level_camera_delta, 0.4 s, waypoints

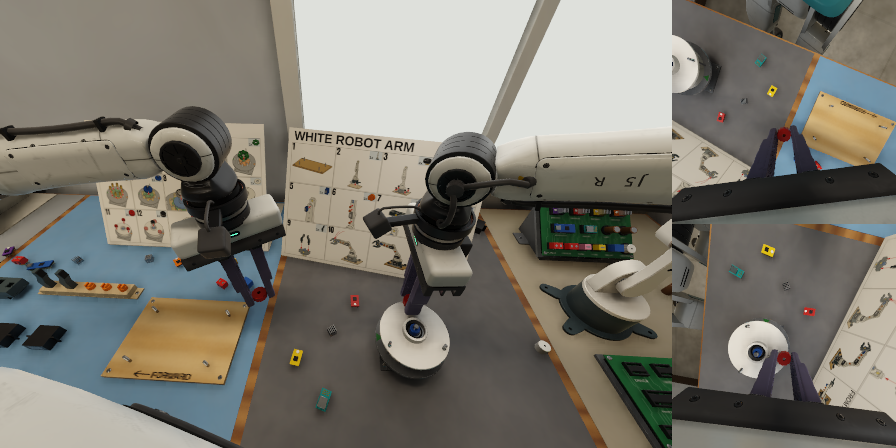R 130 398 228, 0 100 0, -1 0 100, 24. L -130 377 229, 6 100 -6, -89 3 -46, 24. Base. Head 18 44. Camera 493, 0 69 72, 100 0 0

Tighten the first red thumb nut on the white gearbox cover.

R500500500500607500476 L500501500500500500477 B500500500 E500500
